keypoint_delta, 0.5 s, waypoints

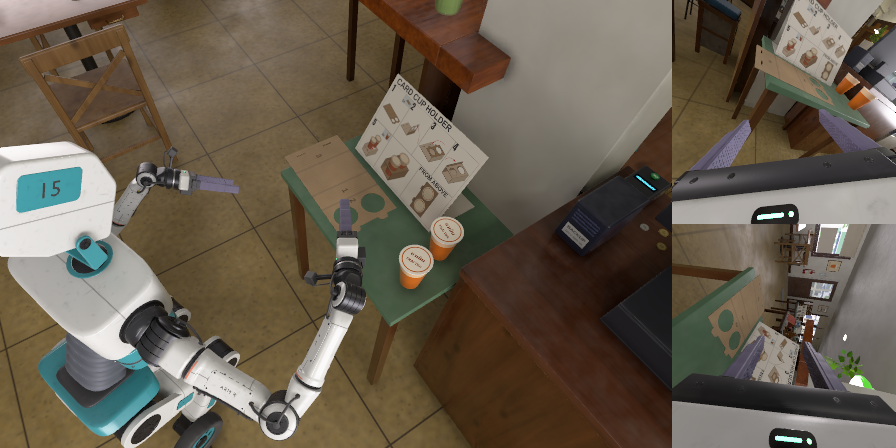R 32 952 662, -2 20 98, 0 -98 20, 72. L -328 1163 924, 93 36 12, 34 -64 -69, 128. Base. Camera 1952, 1 83 56, 100 -1 0

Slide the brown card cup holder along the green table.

R497546531464430522541484489 L598511513508491540480541455 B500500500
